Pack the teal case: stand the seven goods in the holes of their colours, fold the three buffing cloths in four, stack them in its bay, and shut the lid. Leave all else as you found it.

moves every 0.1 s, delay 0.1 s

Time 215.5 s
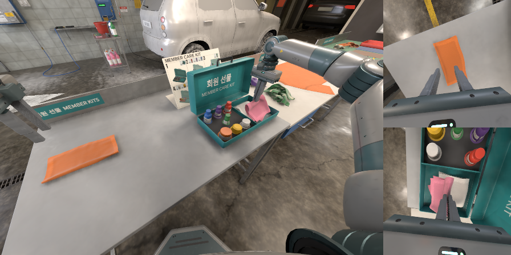C544 R592600408502600498445503583004e621538330 L378579320500600500461500592046e340533247 E493545

R510476484502500501500
R509475484
R509474484e512488487
R508471484501500501500
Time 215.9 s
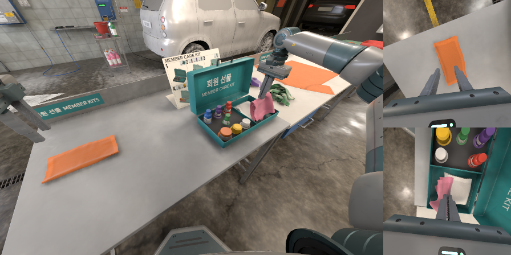C544 R596592403501600500445501583004e627535325 L378579320500600500461500592046e340533247 E493545

R507468484
R505464484
R502461483
R498462482
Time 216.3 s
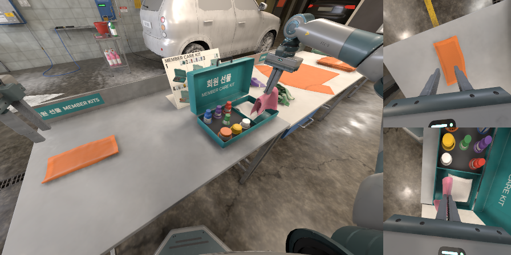C544 R598582398500600500445500583004e631530321 L378579320500600500461500592046e340533247 E493545

R489467477500500499500
R479475472
R468484466501500498500
R460490463e503491494
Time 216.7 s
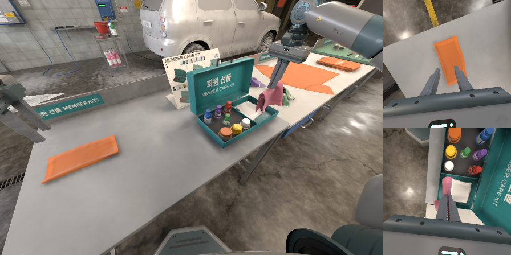C544 R592572389501600501445500583004e634526317 L378579320500600500461500592046e340533247 E493545

R456494461501500498500
R455495460
R454496460501500499500
R454496460501500499500
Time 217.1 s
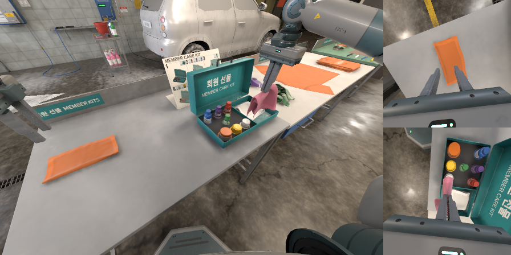C544 R580570378504600503445500583004e634523316 L378579320500600500461500592046e340533247 E493545

R454496461
R454496461500500499500e485487508
R454496461501500498500e482484509
R454496461501500498500e479483511
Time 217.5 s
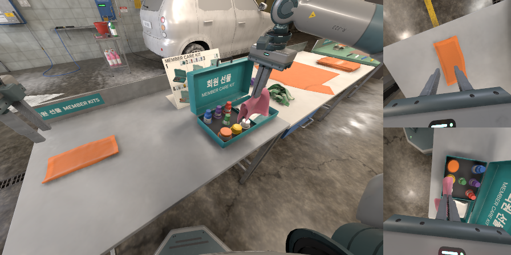C544 R565569365505600504445500583004e632520317 L378579320500600500461500592046e340533247 E493545

R455498462502501496500e474482514
R455500464503501494500e467479517
R455503466505500491500
R454504467507500490500
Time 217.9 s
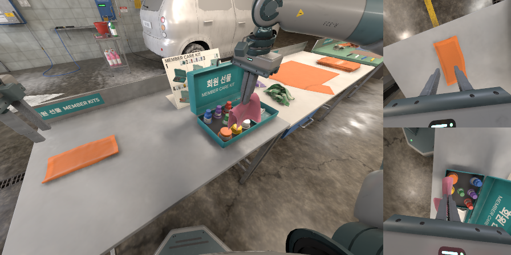C544 R548569352513599508445500584004e620512323 L378579320500600500461500592046e340533247 E493545

R454505468508500489500
R454505469508500488500
R454505469507500488500e428469517
R455505469508500488500e420458507
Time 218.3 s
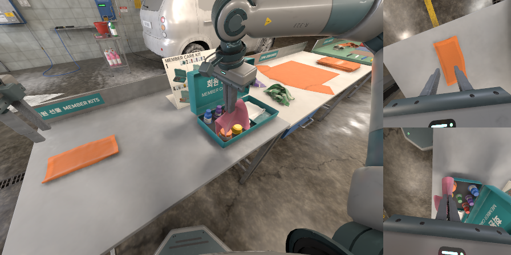C544 R534570343524596516445500583004e606505328 L378579320500600500461500592046e340533247 E493545

R456507469509500487500e412458501
R457509470510500485500e404465499
R459512471511500483500e396475496
R460514473512500481500e389474484
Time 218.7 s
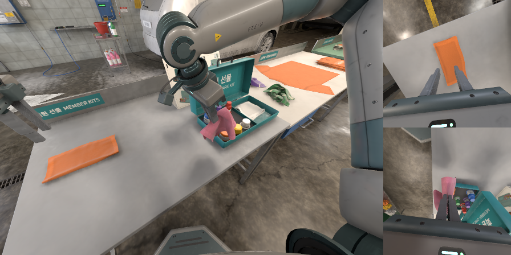C544 R518573332542587528445500583004e569490329 L378579320500600500461500592046e340533248 E493545

R463514474512500481500e389481477
R466513476512500482500e397491475
R472510480510500486500
R480508485507500490500
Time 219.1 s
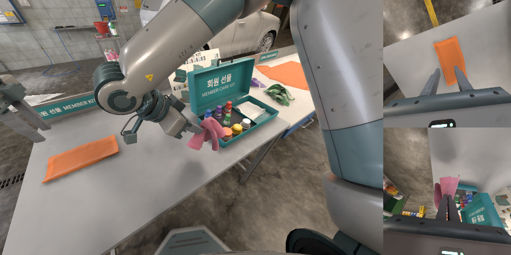C544 R507577325557573537445501583004e542485323 L379579320500600500461500592046e341533248 E493545

R489505491504500495500
hold
hold
hold
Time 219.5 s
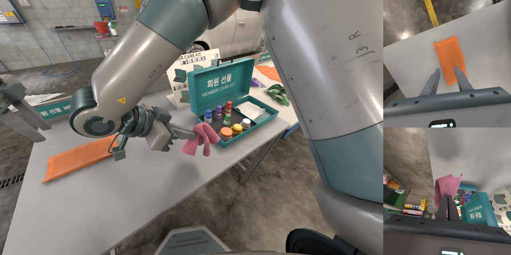C544 R503579322562567541445500583004e527486319 L379579321500600500461500592046e341533248 E493545

hold
hold
hold
hold
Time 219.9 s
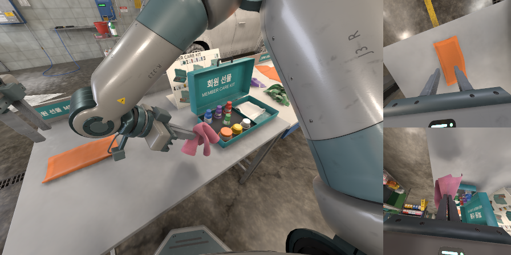C544 R503579322562567541445500583004e527486319 L379579321500600500461500592046e340533248 E493545

hold
hold
hold
hold
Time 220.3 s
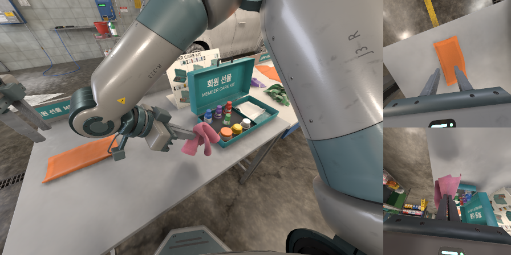C544 R503579322562567541445500583004e527486319 L379579321500600500461500592046e340533248 E493545

hold
hold
hold
hold
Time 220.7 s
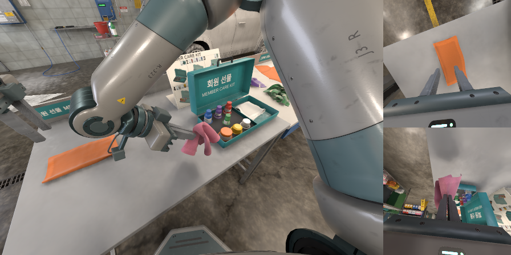C544 R503579322562567541445500583004e527486319 L379579321500600500461500592046e340533248 E493545

hold
R500499499499497500500
R499500499497494500500
R496500499493489501500
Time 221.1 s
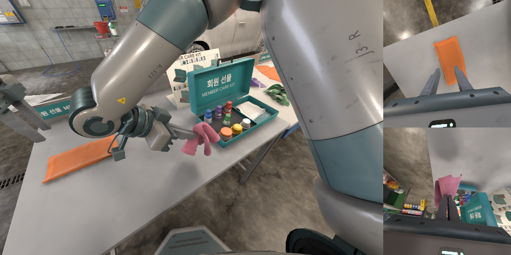C544 R503579322561567541443501582004e527486319 L379579321500600500461500592046e340533248 E493545

R495501499491485502500
R493501499489482503500
R493502499488480503500
R492502498487480503500
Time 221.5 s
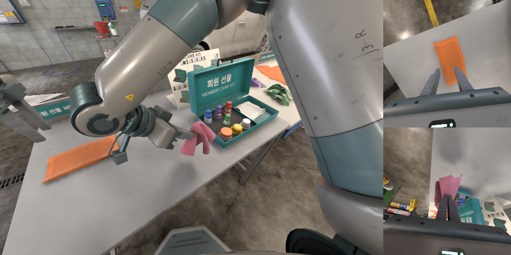C544 R500580322551574544428508569004e533488323 L379579321500600500461500592046e340533248 E493545

R492502498487480503500
R492502498488480503500e521507512
R492502498488480503500
R492501497488480503500
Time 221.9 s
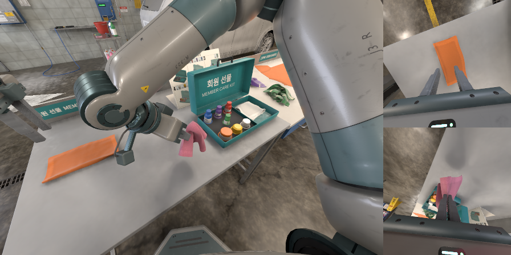C544 R497581322540581543416514552004e538490326 L379579321500600500461500592046e340533248 E493545

R492501497488480503500
R493501497488479503500
R493501497488479503500
R493501496487480502500
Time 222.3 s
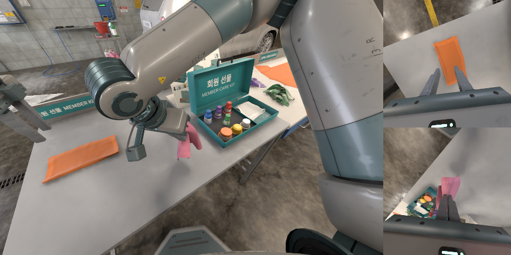C544 R495581321528588539406517529003e546493330 L379580321500600500461500592046e340533248 E493545

R492501496488480502500
R492502496488480503500
R492501496488480503500
R493501496488480503500
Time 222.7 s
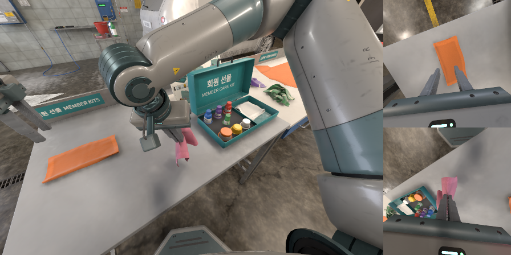C544 R492582320517593532402517504003e553499335 L379580321500600500461500592046e340533248 E493545

R493501496487480503500e519520511
R493501495487480503504
R494501495488480503500
R494500494488479503500
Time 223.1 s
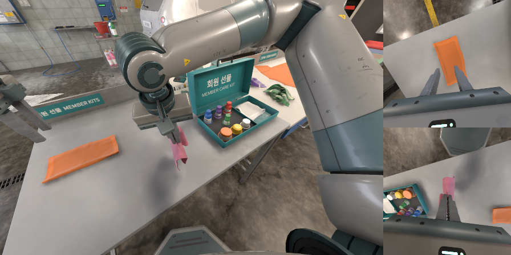C544 R489583319508598520403513479003e559505339 L378580320500600500461500592046e340533247 E493545

R494500495488480503500
R494500495488480503500
R495500496489482503500
R496500496491485502500
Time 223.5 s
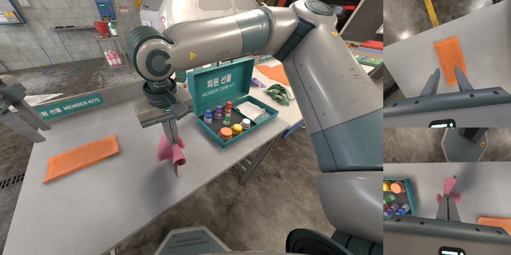C544 R486583317501600506412504454003e565515343 L378580320500600500461500592046e340533247 E493545

R497499497494489501500
R499499497496493501500
hold
hold
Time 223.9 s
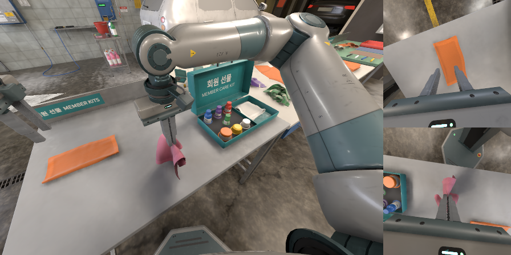C544 R485583316500600500416500445003e565518344 L378580320500600500461500592046e340533247 E493545

R501500499500500500500
hold
hold
R501499499
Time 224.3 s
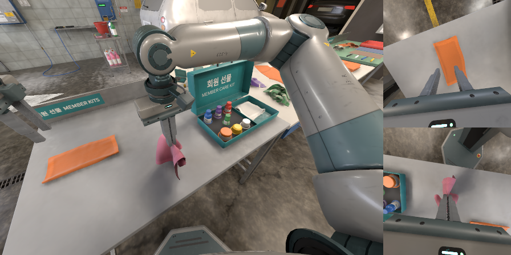C544 R485583316500600500417500445003e565518344 L378579320500600500461500592046e340533247 E493545

hold
hold
hold
hold
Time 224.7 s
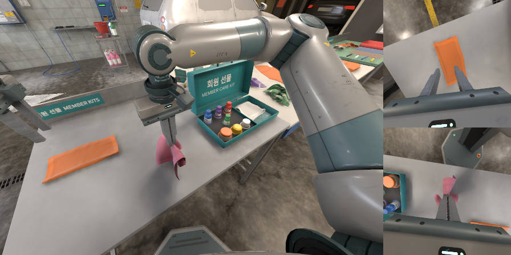C544 R485583316500600500417500445003e565518344 L378580320500600500461500592046e340533247 E493545

hold
R500506501
R499514503
R496521507
R494523510e494514504
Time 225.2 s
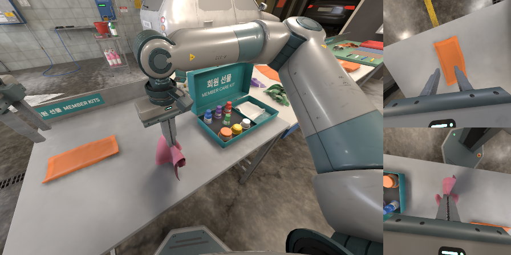C544 R485586317500600500417500445003e565519344 L378579320500600500461500592046e340533248 E493545

R492522513e494514504
R491520514
R490518516
R490517517
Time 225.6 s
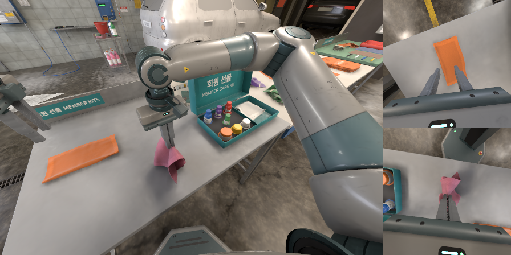C544 R482593321500600500417500445003e563524346 L378579320500600500461500592046e340533247 E493545

R490517518
R490517517
R490516517
R490515516
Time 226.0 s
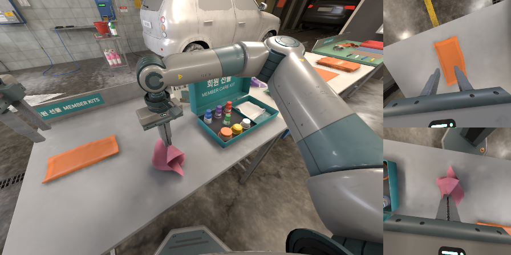C544 R478600328500600500417500445003e560530347 L378579320500600500461500592046e340533247 E493545

R490515516
R490515515
R491516515
R491515515
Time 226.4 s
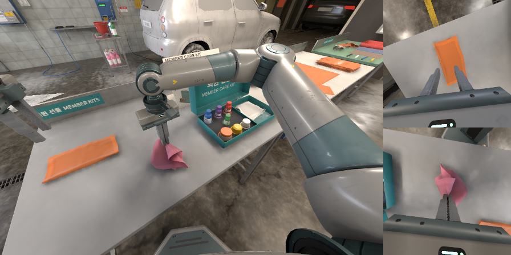C544 R474604333501600500417500445003e558533348 L379579320500600500461500592046e340533247 E493545

R492513514
R493512512
R495508508
hold
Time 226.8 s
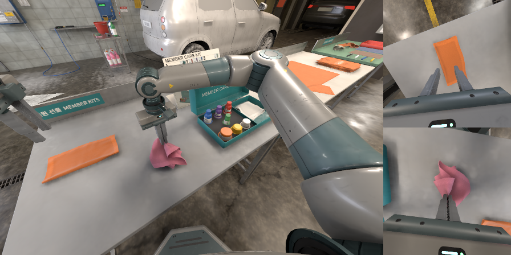C544 R471609338500600500417500445003e555537348 L379579320500600500461500592046e340533247 E493545

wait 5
R502499499
hold
hold
R506502502
R511505504
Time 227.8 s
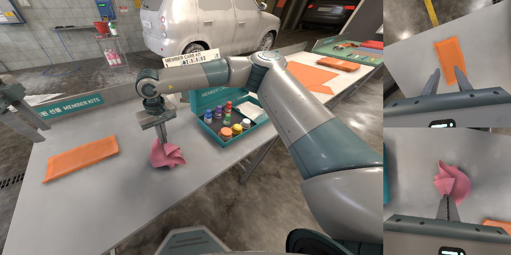C544 R471610338500600500417500445003e556538348 L379579320500600500461500592046e340533247 E493545

R516509507
R518510508
R519511509
R520511509
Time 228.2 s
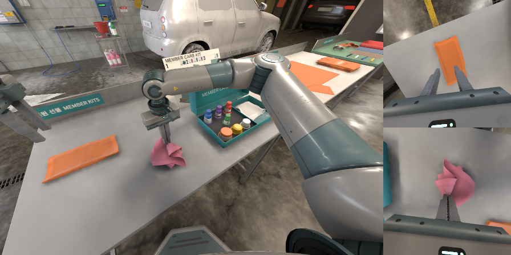C544 R476613341500600500417500445003e561540349 L379579320500600500461500592046e340533247 E493545

R520511509
R520510509
R520509509
R521509508e518503499
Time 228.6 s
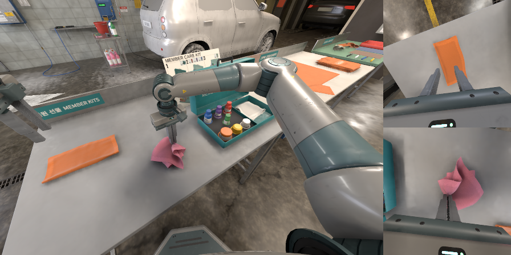C544 R481616344500600500417500445003e566542349 L378579320500600500461500592046e340533247 E493545

R519508507e517503499
R517506506
R511504504
hold
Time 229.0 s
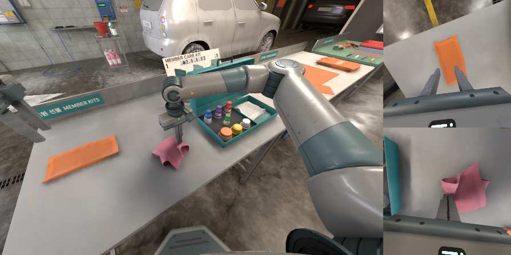C544 R487619347500600500417500445003e572543349 L378579320500600500461500592046e340533247 E493545

R503500500
hold
hold
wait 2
R501499499500500500525
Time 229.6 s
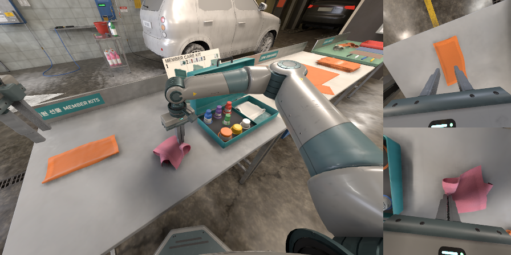C544 R489620347500600500417500445003e573544349 L378580320500600500461500592046e340533247 E493545

hold
hold
hold
hold
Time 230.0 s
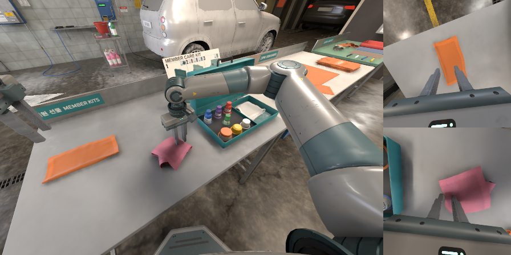C544 R489620347500600500417500445028e573544349 L378580320500600500461500592046e340533247 E493545

hold
hold
R501495499 L510499498500498500495
R501489499 L520500498500496500500
R502482499 L535501497500493500495
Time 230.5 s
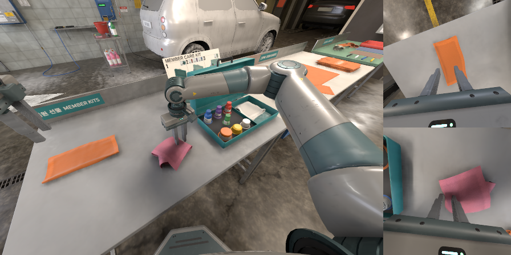C544 R489619347500600500417500445028e573543348 L380580320500600500460500592041e340533248 E493545

R503478499 L547502496500491500500
R504475500 L558503496500489500495
R505474500 L564504495500487500500e514483533
R508473500500502500500 L567504495500486500497e518479537
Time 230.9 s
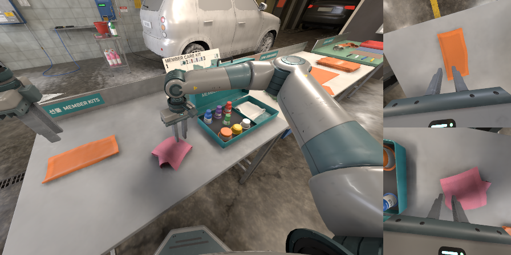C544 R489613347500600500417500445028e574540348 L392580320499600500452499588031e342531253 E493545

R512475501500504500500 L567504494500486499500e521478539
R518475503500508500500 L568504494500486499500e524478542
R524476504500510500500 L568504494499486499500e528478545
R530476505500513500500 L568505495499486499500e532477547
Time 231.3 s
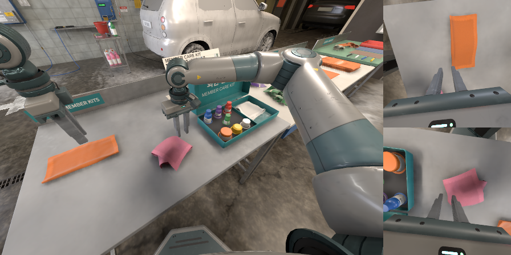C544 R492605348500600500414500448028e577535347 L414582319499600501439499579028e348523266 E493545

R534477505500514500500 L568505495500486499500e536478547
R535477506500515500500 L567509495500486499500e538480547
R535477506500516500500 L566514494500486499500e543483548
R535477506500516500500 L564519495500485499500
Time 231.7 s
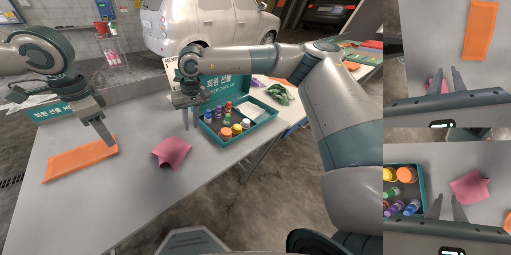C544 R502597350500600500408500462028e587530344 L436584318499600500427499568028e359515282 E493545

R535478506500516500500 L563522495500485499500
R534479505500515500500 L563524495500485499500
R532480505500513500500 L562524494500485499500
R528482504500511500500 L558523495500486499500e554496540
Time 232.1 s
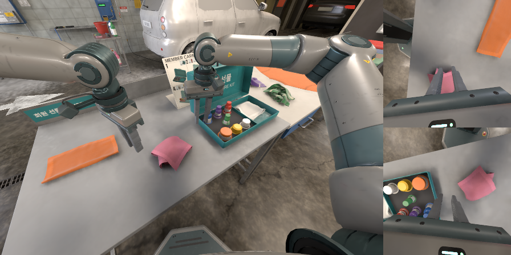C544 R513590352500600500402500479028e597527340 L456591317499600500416500555028e375511298 E493545

R523485504500510500500 L552521495500487499500
R517489502500508500500e511494493 L540516496500490499500
R511492501500506499500e507494495 L529512497500493499500
R506494500 L516506498
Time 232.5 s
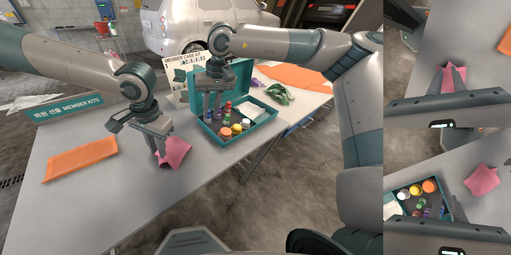C545 R522585354499600500400499492028e605524336 L475599315499600499409500541028e395509312 E493545

hold
hold
L500499499
hold
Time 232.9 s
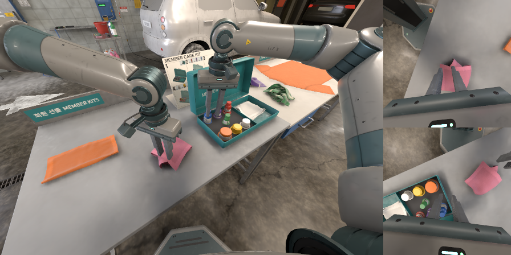C545 R523584354500600500400500494028e605523336 L478600315500600500408500539028e397509313 E493545

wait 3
R499500499 L499500499
hold
hold
R499499499 L502507499500502500500
L506515500501505500500
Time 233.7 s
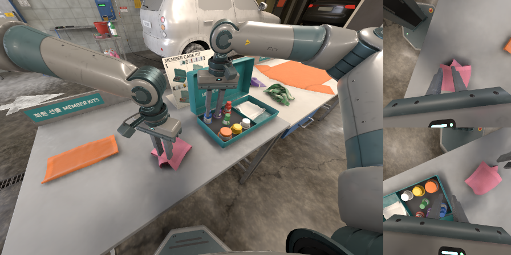C544 R523584354500600500400500494028e605523336 L478601315500600500408500539028e396510313 E493545

L510525501500508500500
L512530502500509500500
L512531502500509500500
L509529501501508500500
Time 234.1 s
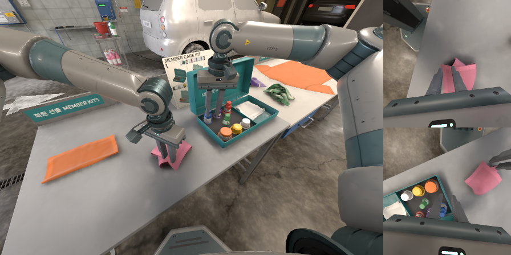C545 R522584354500600500400500494028e605523336 L481608316500600499411500546028e400514316 E493545

L506525500
L504522500501503500500
L503520500500502500500
L502519500
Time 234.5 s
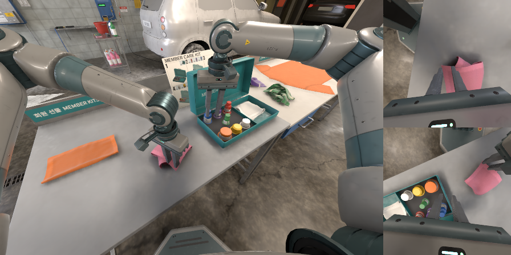C545 R522584354500600500400500494028e605523336 L483617317500600500414500552028e403521321 E493545

L501518500
L500516500e502510504
L500510500
hold
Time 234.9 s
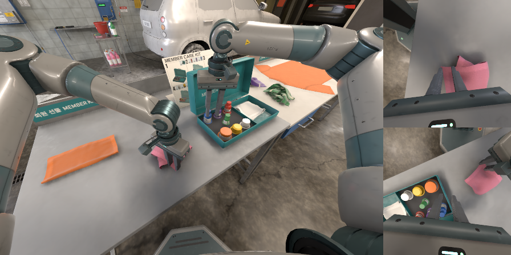C544 R522584354500600500400500494028e605523336 L484623317500600500415500552028e405525323 E493545

hold
hold
L500504499499500499495
hold
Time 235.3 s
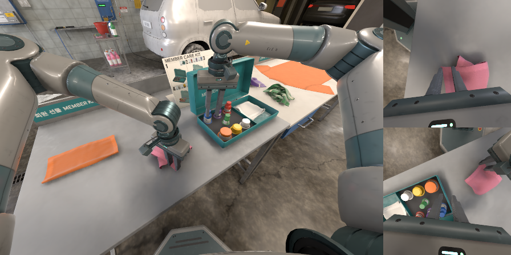C544 R522584355500600500400500494028e605523336 L484623317499600501415499552028e406524323 E493545

L500504499499500499495
L500504498499500499495
L500504498499500499495
L500504498499500499495
